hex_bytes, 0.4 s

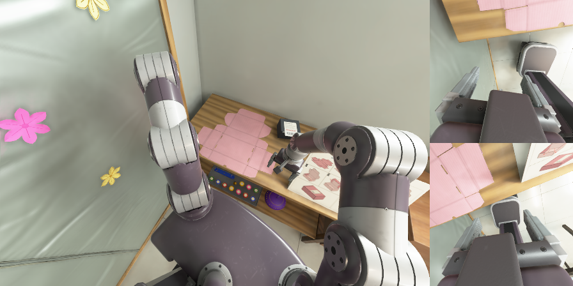R 295 672 298, 0 100 0, 78 0 -63, 94. L -163 695 437, -1 100 0, 70 1 -71, 94. Base. Head 39 56. Camera 1625, 0 83 55, 100 0 0

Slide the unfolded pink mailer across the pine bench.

8018028008008008000009899F18027FF7FB8AE0007CF9788B2800800
